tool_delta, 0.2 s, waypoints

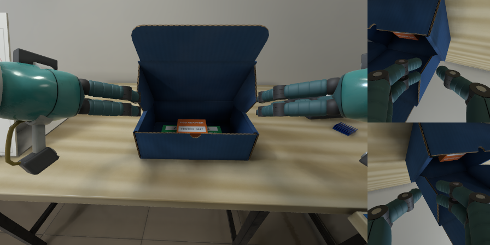R 155 118 224, -44 50 74, -90 -25 -37, 21, tips 0 -19 146, 12 18 147, -12 18 146. L -106 122 231, 44 51 74, -90 25 37, 22, tips 0 20 146, 12 -19 147, -12 -19 147. Base. Head 0 34. Camera 1047, 0 57 82, 100 0 0

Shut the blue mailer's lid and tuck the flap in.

R481479476509528511501t500500500i500501500m500500500 L481521475490528489501t500501500i500499500m500501500 B500500500 E501500
